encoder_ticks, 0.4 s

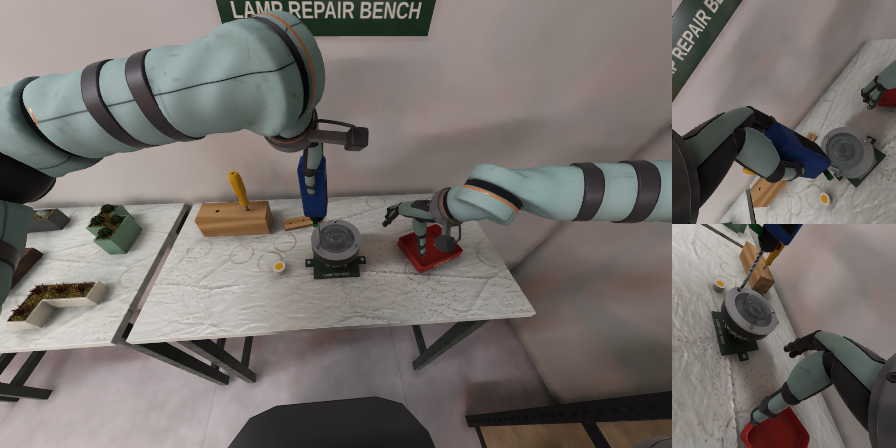R joints 97 83 -93 130 -128 50 -144, 450 -180 152, 0 0 -100, 84 55 0, 81, tips 13 -10 103, 18 89 104, 3 90 105. L joints 103 42 -60 111 109 -119 120, 465 3 299, 0 0 -100, -99 14 0, 36, tips 13 -13 105, 18 -62 106, 3 -62 105. Torso joints 234. Base. Head -4 40. Camera 149 -8 537, 67 -6 -74, -8 -100 1
3153,2988,985,3530,596,2617,409,81,13,-10,103,18,89,104,3,90,105,3216,2529,1370,3315,3293,697,3419,36,13,-13,105,18,-62,106,3,-62,105,234,0,0,2048,1998,2504

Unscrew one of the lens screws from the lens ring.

3153,2988,985,3530,596,2617,410,81,13,-10,103,18,89,104,3,90,105,3210,2539,1373,3321,3292,700,3413,21,16,-46,94,17,-38,98,4,-52,102,234,0,0,2048,1999,2504
